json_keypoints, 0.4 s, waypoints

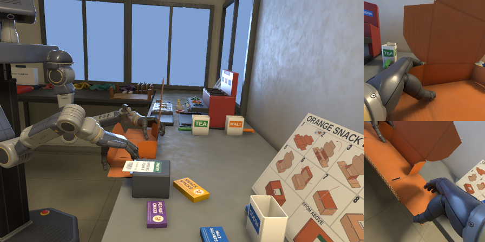R 614 -59 817, 8 21 -98, 62 76 21, 88, tips 15 -5 124, 21 98 126, 4 99 125, -12 99 122, -28 99 105. L 563 307 813, 63 -56 -53, -77 -45 -45, 51, tips 19 -3 125, 26 -67 125, 4 -71 125, -12 -73 122, -27 -78 109. Base. Camera 1125 -782 1204, -35 90 -25, 92 38 6
{"right": {"points": [605.5, -83.5, 933.5, 581.0, -99.6, 805.2, 647.9, -17.5, 827.8], "thumb": [14.8, -4.5, 124.2], "index": [21.3, 98.3, 125.6], "middle": [4.2, 99.1, 125.2], "ring": [-12.2, 98.6, 121.6], "little": [-28.1, 99.0, 105.2]}, "left": {"points": [487.4, 374.6, 876.8, 535.8, 291.0, 797.2, 590.9, 322.8, 829.1], "thumb": [19.0, -2.9, 125.0], "index": [26.0, -66.8, 124.9], "middle": [4.1, -71.4, 125.3], "ring": [-12.3, -73.2, 121.7], "little": [-27.3, -77.5, 109.2]}, "base": [0.0, 0.0, 0.000]}

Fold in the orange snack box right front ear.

{"right": {"points": [531.9, -158.6, 901.4, 529.2, -152.1, 769.8, 572.3, -64.9, 818.1], "thumb": [15.2, -4.6, 124.0], "index": [20.7, 98.3, 126.0], "middle": [4.4, 99.1, 125.2], "ring": [-12.6, 98.0, 121.6], "little": [-28.1, 99.2, 105.5]}, "left": {"points": [487.8, 372.7, 871.4, 536.5, 289.7, 791.7, 590.5, 320.7, 822.9], "thumb": [13.0, -2.9, 124.1], "index": [25.3, -63.2, 124.1], "middle": [4.0, -71.5, 125.3], "ring": [-12.2, -73.1, 121.6], "little": [-27.2, -77.4, 109.2]}, "base": [0.1, -0.1, 0.000]}
